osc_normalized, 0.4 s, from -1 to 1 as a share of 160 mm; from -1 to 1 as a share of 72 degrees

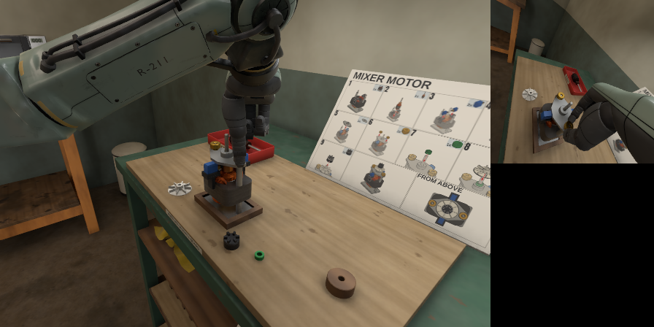R 650 82 156, 0 0 -100, 34 94 0, 4, tips 19 40 148, 22 72 150, 8 53 87, -13 48 78. Camera 524 -346 350, 27 86 -43, 96 -29 2

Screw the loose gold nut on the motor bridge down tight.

[-0.003, -0.006, 0.002, 0.002, 0.002, -0.486, 1.00, 0.003, 0.023, -0.009, 0.004, -0.023, -0.011, 0.001, 0.002, -0.029, 0.000, 0.001, -0.025]
